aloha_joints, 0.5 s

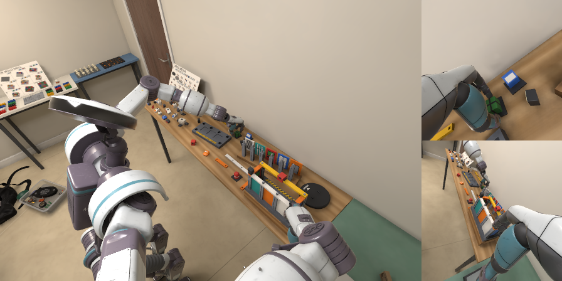R joints 72 122 -49 116 141 -57 -56, 430 -568 344, 0 0 -100, 71 70 0, 119, tips 21 -14 152, 30 130 154, 6 130 154. L joints 120 38 -119 88 52 -42 71, 877 180 30, 3 1 -100, -100 8 -3, 26, tips 21 -26 153, 22 -91 155, 9 -54 93. Torso joints 441. Camera 105 -689 1065, 39 62 -68, 78 -61 -11
[2.095, 0.661, -2.078, 1.535, 0.906, -0.725, 1.234, 0.22, 0.021, -0.026, 0.153, 0.022, -0.091, 0.155, 0.009, -0.054, 0.093, 1.253, 2.131, -0.861, 2.017, 2.454, -0.988, -0.982, 1.00, 0.021, -0.014, 0.152, 0.030, 0.130, 0.154, 0.006, 0.130, 0.154, 0.441]

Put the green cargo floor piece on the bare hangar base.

[2.095, 0.661, -2.078, 1.535, 0.905, -0.725, 1.234, 0.11, 0.022, -0.036, 0.153, 0.023, -0.084, 0.155, 0.008, -0.054, 0.093, 1.253, 2.131, -0.861, 2.017, 2.454, -0.988, -0.981, 1.00, 0.021, -0.014, 0.152, 0.030, 0.130, 0.154, 0.006, 0.130, 0.155, 0.441]
